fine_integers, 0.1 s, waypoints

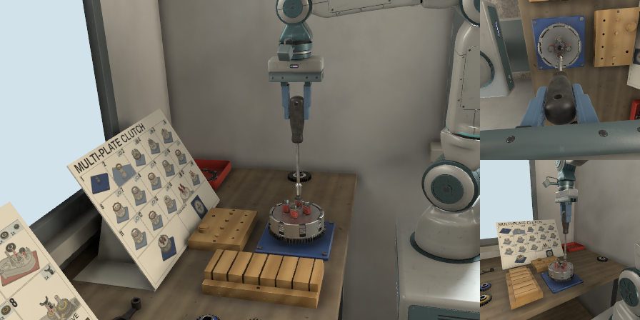R 398 39 1117, 0 0 -100, 100 1 0, 32. Base. Camera 230 1056 1402, 27 -90 -35, -96 -26 -6
39766,3946,111726,-22053,-22320,34,3176,0,0,0

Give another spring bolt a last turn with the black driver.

39731,4020,111750,-22234,-22049,-20,2117,-5,4,5
